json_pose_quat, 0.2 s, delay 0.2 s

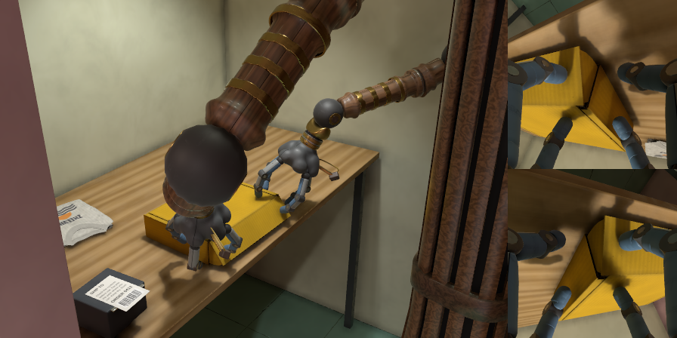R 496 -7 59, 29 43 -86, 21 85 49, 94, tips 0 -57 179, 55 0 178, -1 57 179, -56 0 179. L 455 293 60, 38 -35 -86, -40 77 -49, 90, tips 0 54 179, 53 -2 178, -1 -55 179, -55 0 179. Base. Camera -461 1039 829, 64 -64 -43, -71 -70 -1
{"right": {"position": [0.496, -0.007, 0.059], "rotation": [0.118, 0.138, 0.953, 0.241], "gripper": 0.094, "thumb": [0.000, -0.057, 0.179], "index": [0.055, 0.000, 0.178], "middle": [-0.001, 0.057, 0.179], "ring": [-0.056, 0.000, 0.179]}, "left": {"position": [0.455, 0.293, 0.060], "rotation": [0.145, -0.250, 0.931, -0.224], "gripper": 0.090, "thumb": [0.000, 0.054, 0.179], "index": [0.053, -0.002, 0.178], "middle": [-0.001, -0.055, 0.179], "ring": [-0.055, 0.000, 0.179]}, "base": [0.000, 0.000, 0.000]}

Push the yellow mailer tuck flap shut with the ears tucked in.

{"right": {"position": [0.500, -0.009, 0.057], "rotation": [0.153, 0.110, 0.955, 0.230], "gripper": 0.092, "index": [0.051, -0.003, 0.178], "middle": [0.001, 0.054, 0.178]}, "left": {"position": [0.458, 0.296, 0.057], "rotation": [0.175, -0.221, 0.937, -0.208], "gripper": 0.086, "index": [0.047, 0.003, 0.177], "middle": [0.001, -0.050, 0.178]}}
